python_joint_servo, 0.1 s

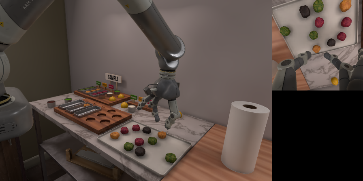R joints 48 41 35 98 -43 59 -100, 588 -206 82, 0 3 -100, 13 99 3, 41, tips 0 -33 176, 30 124 157, 0 31 178, -30 125 157. Torso joints 692. Base. Camera 85 -621 392, 63 73 -28, 76 -65 3
arm.servo_j([0.837, 0.714, 0.610, 1.713, -0.743, 1.026, -1.747])
arm.gripper.move(0.041)
arm.move_thumb(0.000, -0.033, 0.176)
arm.move_index(0.030, 0.124, 0.157)
arm.move_middle(0.000, 0.031, 0.178)
arm.move_ring(-0.030, 0.125, 0.157)
torso.move(0.692)
base.move(0.000, 0.000, 0.000)

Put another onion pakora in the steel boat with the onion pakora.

arm.servo_j([0.830, 0.732, 0.598, 1.707, -0.757, 1.013, -1.744])
